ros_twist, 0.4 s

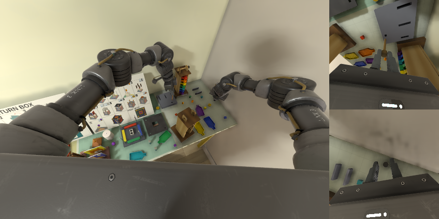R 676 -372 43, 42 -28 -86, -56 -83 0, 32. L 621 -26 141, -1 -26 -97, 100 -7 0, 17. Base. Camera 119 3 711, 53 3 -85, 5 -100 0

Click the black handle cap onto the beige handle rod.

right_twist: {linear: {x: -0.003, y: -0.002, z: -0.054}, angular: {x: 0.00, y: 0.00, z: 0.00}}
right_gripper: {position: 0.032}
left_twist: {linear: {x: 0.000, y: 0.000, z: 0.000}, angular: {x: 0.00, y: 0.00, z: 0.00}}
left_gripper: {position: 0.000}
cmd_vel: {linear: {x: 0.000, y: 0.000}, angular: {z: 0.000}}
